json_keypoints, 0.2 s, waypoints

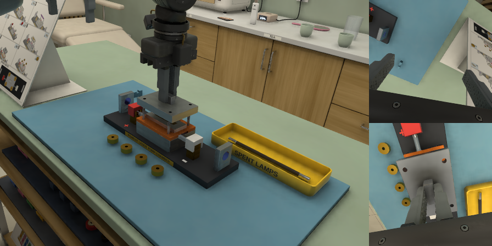R 592 -229 981, 0 0 -100, 97 -26 0, 14. L 627 70 1098, 0 0 -100, 0 100 0, 110. Camera 50 -554 1258, 78 40 -48, 49 -87 7
{"right": {"points": [591.8, -229.0, 1101.0, 575.4, -224.6, 981.0, 607.9, -233.3, 980.9]}, "left": {"points": [626.6, 69.7, 1217.5, 626.6, 134.6, 1097.5, 626.6, 4.6, 1097.6]}}

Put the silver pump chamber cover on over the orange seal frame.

{"right": {"points": [590.6, -228.1, 1101.3, 577.2, -224.4, 981.3, 604.3, -231.7, 981.3]}, "left": {"points": [626.0, 69.6, 1217.8, 626.2, 134.5, 1097.8, 626.1, 4.5, 1097.9]}}
